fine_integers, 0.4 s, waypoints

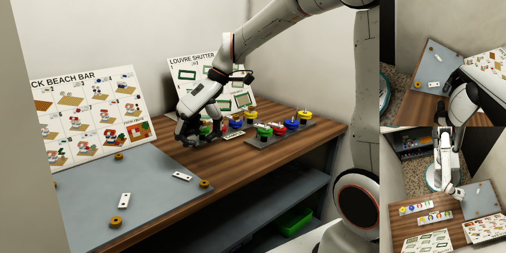R 528 91 919, -1 -12 -99, 17 98 -12, 14, tips 24 41 155, 25 92 156, 9 62 106, -14 57 94, -30 56 85. Base. Camera -155 471 1330, 81 -41 -41, -45 -89 -1
52776,9054,91919,2675,31236,-1955,1400,2415,4132,15490,2466,9175,15629,870,6150,10560,-1423,5688,9375,-3048,5561,8486,0,0,0

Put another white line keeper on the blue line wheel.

51619,14181,89368,-4093,30918,-1920,1340,2423,4180,15416,2452,9174,15619,830,6161,10512,-1438,5773,9287,-2975,5506,8419,-9,-15,0
